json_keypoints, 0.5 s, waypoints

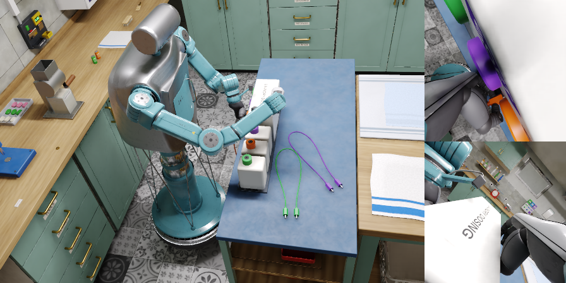R 542 44 1010, 1 34 -94, 0 94 34, 13, tips 15 27 106, 17 68 108, 6 43 74. L 409 -34 923, 35 -84 -41, 3 -42 91, 2, tips 15 -35 105, 18 -59 107, 6 -45 62. Base. Camera 750 -1301 2158, -27 67 -69, 96 23 -15
{"right": {"points": [540.3, 3.2, 1123.0, 541.5, 28.7, 1004.6, 541.7, 60.0, 1016.0], "thumb": [15.5, 27.2, 106.0], "index": [17.2, 67.6, 107.6], "middle": [6.2, 43.4, 74.5]}, "left": {"points": [366.5, 67.0, 971.8, 409.1, -38.8, 933.1, 408.4, -29.4, 913.0], "thumb": [14.5, -34.8, 104.7], "index": [18.3, -59.2, 106.9], "middle": [6.5, -44.9, 62.2]}, "base": [0.0, 0.0, 0.000]}

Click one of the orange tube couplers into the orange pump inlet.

{"right": {"points": [537.3, 3.5, 1118.8, 538.2, 28.5, 1000.2, 538.3, 60.9, 1012.0], "thumb": [19.4, 26.2, 106.8], "index": [16.7, 67.4, 107.5], "middle": [6.2, 43.6, 74.5]}, "left": {"points": [384.3, 66.0, 976.2, 428.3, -38.9, 936.9, 427.7, -30.5, 918.7], "thumb": [20.8, -55.3, 92.8], "index": [23.4, -37.6, 91.7], "middle": [6.4, -45.4, 61.8]}, "base": [-0.3, -0.6, 0.000]}
